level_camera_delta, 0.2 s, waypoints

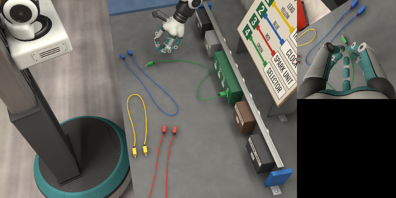R -9 936 982, -52 82 -24, 75 58 34, 24, tips 0 -20 146, 19 -7 147, 12 16 147, -12 16 147, -19 -6 146. Base. Camera 1016, -6 80 60, 100 7 0

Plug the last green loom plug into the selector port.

R500515500500500500501t500500500i501500500m501501500r500500500l500500500 B500500500
